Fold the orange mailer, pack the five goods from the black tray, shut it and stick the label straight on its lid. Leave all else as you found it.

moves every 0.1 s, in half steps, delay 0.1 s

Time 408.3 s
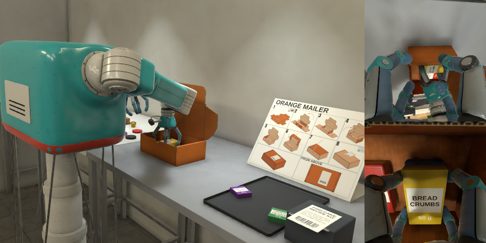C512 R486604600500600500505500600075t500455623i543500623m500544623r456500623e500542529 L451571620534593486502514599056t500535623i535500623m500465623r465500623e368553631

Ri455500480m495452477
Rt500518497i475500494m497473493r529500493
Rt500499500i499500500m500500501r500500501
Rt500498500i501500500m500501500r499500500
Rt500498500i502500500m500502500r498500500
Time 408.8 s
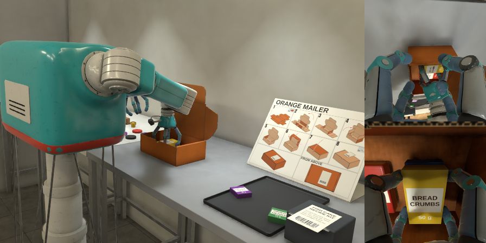C512 R486604600500600500506500600079t500453623i545500623m500546623r453500623e500542529 L451571620534593486502514599056t500535623i535500623m500465623r465500623e368553631

Rt500498500i502500500m500502500r498500500
Rt500494500i508500500m500507500r494500500
Rt500488500i513500500m500513500r488500500
Ri512500500
Rt500496500i506500500m500506499r495500499
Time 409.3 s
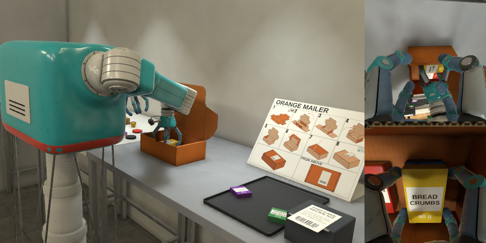C512 R486603600500600500506500600094t500446623i553500623m500553623r447500624e501542529 L451571620534593486502514599056t500535623i535500623m500465623r465500623e368553631

Ri501500500m500501500
Rt500502500i499500500m500499500r501500500
hold
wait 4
R500478498
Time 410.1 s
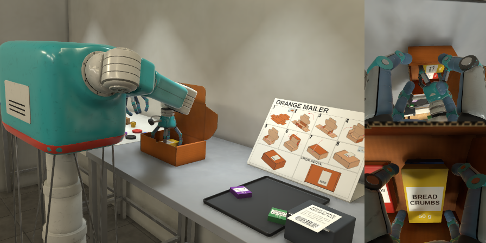C512 R486603600500600500506500600103t500442623i558500623m500558623r442500623e501542529 L451571620534593486502514599056t500535623i535500623m500465623r465500623e368553631

R500442496
R505420486500498500500
R510424473e541466486
R520440458500496498500
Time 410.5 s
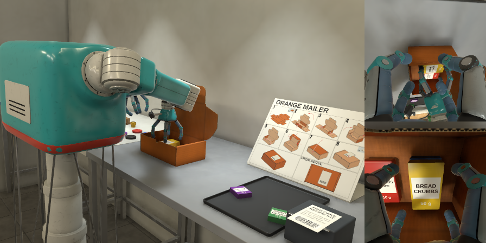C512 R487594599500600500505500600103t500442623i558500623m500558623r442500623e504538528 L451571620534593486502514599056t500535623i535500623m500465623r465500623e368553631

R525458440500494500500
R533472423500494500500
R540482413498492500500
R542488407498492500500
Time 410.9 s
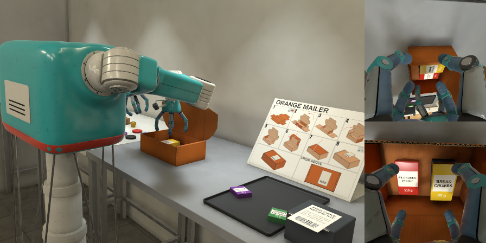C512 R492584587500600501501499600103t500442623i558500623m500558623r442500623e517535518 L451571620534593486502514599056t500535623i535500623m500465623r465500623e368553631

R542490405500492500500
R542490405500492500500
R542490405498492500500
R542490405498492500500
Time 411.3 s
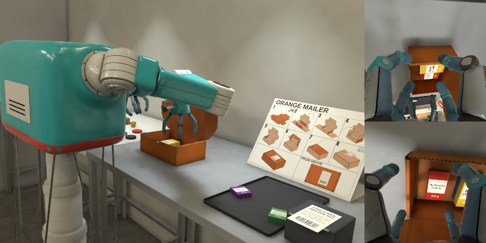C512 R502582567500600501495499600103t500442623i558500623m500558623r442500623e530537500 L451571620534593486502514599056t500535623i535500623m500465623r465500623e368553631

R542490405498490500500
R544492405498490500500
R548494408500492500500e523478400
R550496412500492502500
